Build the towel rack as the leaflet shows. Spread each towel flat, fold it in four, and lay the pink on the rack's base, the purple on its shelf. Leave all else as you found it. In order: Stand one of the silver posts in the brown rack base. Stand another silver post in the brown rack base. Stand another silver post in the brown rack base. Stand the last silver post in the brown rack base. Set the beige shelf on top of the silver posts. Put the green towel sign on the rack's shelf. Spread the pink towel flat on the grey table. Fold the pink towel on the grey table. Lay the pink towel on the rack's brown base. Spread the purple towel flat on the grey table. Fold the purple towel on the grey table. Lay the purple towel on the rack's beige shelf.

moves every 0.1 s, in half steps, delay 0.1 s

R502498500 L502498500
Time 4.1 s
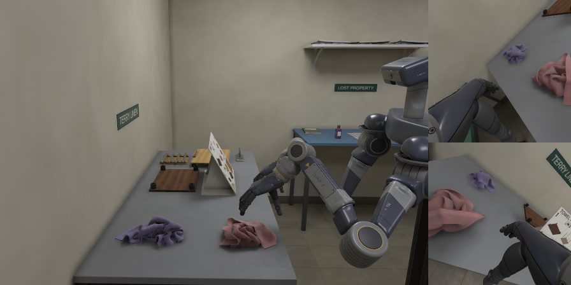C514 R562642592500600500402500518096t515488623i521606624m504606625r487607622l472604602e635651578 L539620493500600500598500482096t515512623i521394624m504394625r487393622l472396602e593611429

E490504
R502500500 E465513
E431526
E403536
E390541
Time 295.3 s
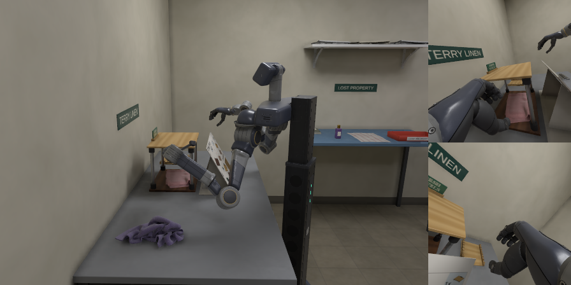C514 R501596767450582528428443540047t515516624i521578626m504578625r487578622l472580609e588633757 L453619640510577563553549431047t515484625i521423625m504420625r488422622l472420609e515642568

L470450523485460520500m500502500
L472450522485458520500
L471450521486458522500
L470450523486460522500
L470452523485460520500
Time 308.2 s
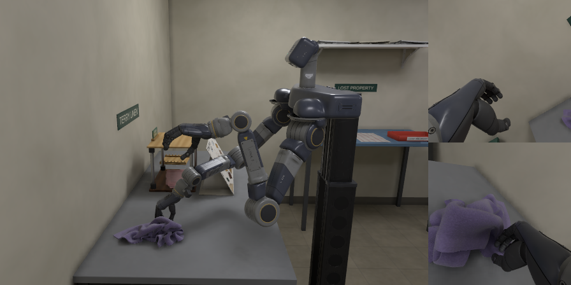C514 R446674574496600499402496480008t515532625i521558626m504554626r487553622l472555609e531617634 L468573507443582501582557498047t515485625i521423625m504422625r488422622l472420609e540619493

Rt500507500i500494500m500494500r500494500l500495500
Rt500506500i500494500m500494500r500495500l500495500
Rt500507499i500494499m500499499
R504510503t500505499i500497499m500497499
Rt500512496i500494498m500495498
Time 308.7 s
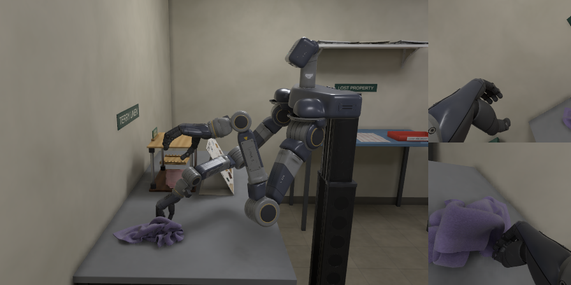C514 R446674574496600499402496480000t515537625i521550625m504551626r487547622l472549609e531617634 L468573507443582501582557498047t515485625i521423625m504422625r488422622l472420609e540620493

Rt501518494i499492497m501493498
Rt502522491i499490496m501492496
hold
R504510503
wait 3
R504498501
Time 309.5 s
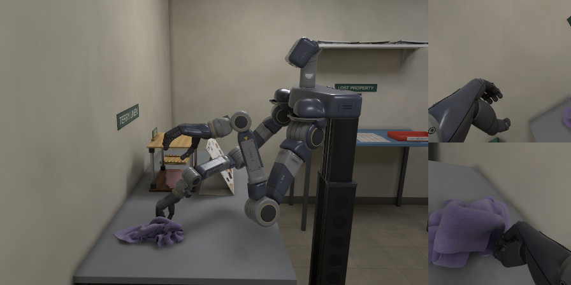C514 R446675573496600499402496480000t516540624i522548625m503550626r487547622l472549609e531617634 L468573507443582501582557498047t515485625i521423625m504422625r488422622l472420609e539619493

R506496503
R507486505t502519493
R507474505
R506466501i498491496
R506466501t502516493
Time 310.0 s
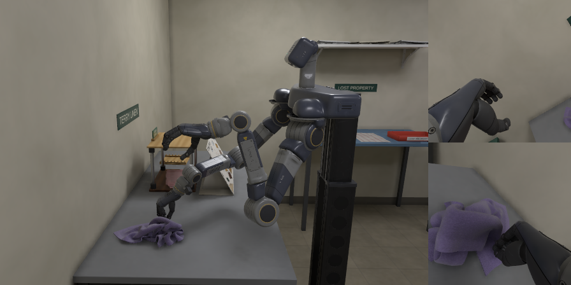C514 R447671574496600499402496480000t515543624i522550625m504546624r487547622l472549609e532618635 L468574507443582502582557498047t515485625i521423625m504422625r488422622l472420609e539619493

R504474501
R504484501
Rt502514495i499491497m500500499r500504500l500504500
Rt502514494i499491496
R502498502t502513495
